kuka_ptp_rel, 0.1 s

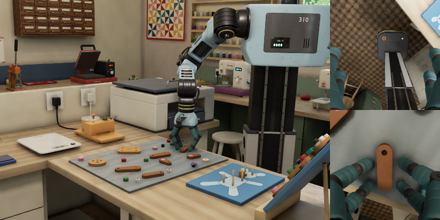R joints -55 25 24 131 -146 81 -72, 182 -379 23, 0 0 -100, -32 -95 0, 32, tips 19 -24 131, 19 24 131, -19 24 131, -19 -24 131. L joints 110 39 -83 109 -69 103 -17, 396 113 414, 0 0 -100, 0 -100 0, 112, tips 19 66 131, 19 -66 131, -19 -66 131, -19 66 131. Torso joints 868. Base. Camera 1587 -414 455, -98 -3 -21, -3 100 2

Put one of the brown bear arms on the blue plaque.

R: PTP_REL {A1 -0.05, A2 0.00, A3 0.00, A4 0.05, A5 -0.01, A6 -0.01, A7 0.03}
R: GRIP(31.4)
R: SET_middle({middle_x 0.0, middle_y 1.4, middle_z -0.2})
L: PTP_REL {A1 0.01, A2 0.05, A3 0.02, A4 0.05, A5 0.02, A6 0.00, A7 0.00}
